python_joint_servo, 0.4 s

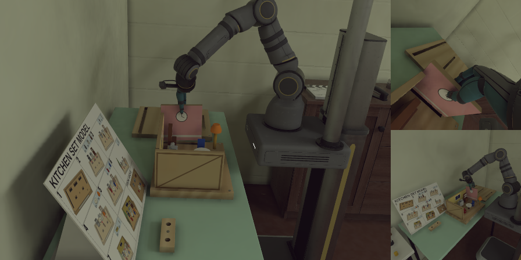R joints 18 23 38 111 -51 76 133, 430 -10 140, -4 -2 -100, 1 -100 2, 8, tips 13 30 104, 18 51 105, 3 51 105. Torso joints 542. Base. Camera 445 1235 621, -5 -91 -41, -100 3 6
arm.servo_j([0.319, 0.409, 0.663, 1.938, -0.890, 1.328, 2.318])
arm.gripper.move(0.008)
arm.move_thumb(0.013, 0.030, 0.104)
arm.move_index(0.018, 0.051, 0.105)
arm.move_middle(0.003, 0.051, 0.105)
torso.move(0.542)
base.move(0.000, 0.000, 0.000)

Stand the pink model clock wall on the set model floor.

arm.servo_j([0.286, 0.463, 0.650, 1.913, -0.913, 1.343, 2.346])
arm.gripper.move(0.000)
arm.move_thumb(0.014, 0.040, 0.101)
arm.move_index(0.018, 0.045, 0.103)
arm.move_middle(0.004, 0.047, 0.103)
